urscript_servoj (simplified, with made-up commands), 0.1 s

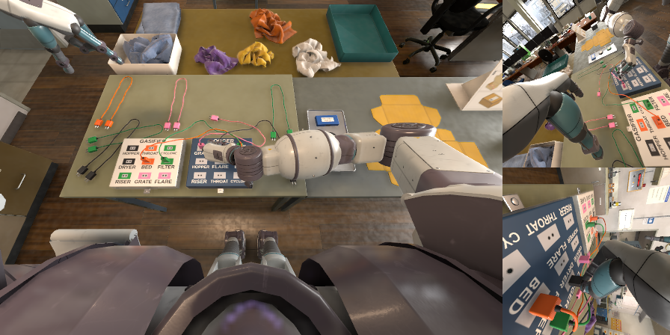R joints 57 32 -98 128 -10 -58 7, 435 128 88, 76 3 -64, -2 100 2, 0, tips 21 48 153, 24 72 155, 9 54 81. L joints 91 81 -80 98 121 -74 -62, 560 468 348, 0 0 -100, -26 97 0, 85, tips 22 14 152, 22 -129 153, 8 -54 93. Torso joints 563. Base. Head 0 69. Camera 91 0 697, 36 0 -93, 0 -100 0
right: servoj([1.0008, 0.5575, -1.7082, 2.2407, -0.1670, -1.0171, 0.1302])
right: rq_move(255)
right: set_thumb([0.021, 0.048, 0.153])
right: set_index([0.024, 0.072, 0.155])
right: set_middle([0.009, 0.054, 0.081])
left: servoj([1.5810, 1.4151, -1.3877, 1.7145, 2.1125, -1.2900, -1.0769])
left: rq_move(72)
left: set_thumb([0.022, 0.014, 0.152])
left: set_index([0.022, -0.129, 0.153])
left: set_middle([0.008, -0.054, 0.093])
set_torso([0.563])
set_base([0.000, 0.000, 0.0000])
set_head([-0.0008, 1.1983])

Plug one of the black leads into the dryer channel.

right: servoj([1.0101, 0.5536, -1.7055, 2.2532, -0.1504, -1.0374, 0.1178])
right: rq_move(214)
right: set_thumb([0.021, 0.029, 0.153])
right: set_index([0.022, 0.086, 0.154])
right: set_middle([0.008, 0.054, 0.092])
left: set_thumb([0.021, 0.014, 0.152])
left: set_index([0.023, -0.130, 0.153])
left: set_middle([0.008, -0.054, 0.094])
set_base([0.000, 0.000, -0.0001])
